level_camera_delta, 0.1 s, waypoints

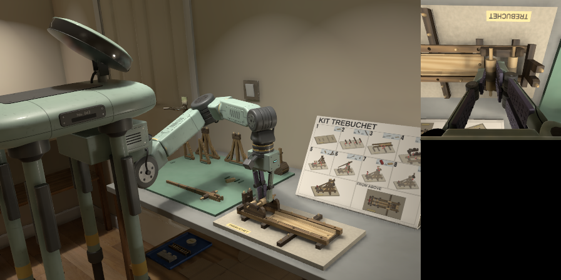R 127 536 1189, 0 100 0, -70 0 71, 17. Base. Camera 1454, -2 28 96, 100 8 0

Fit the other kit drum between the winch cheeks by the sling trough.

R500504500500499500491
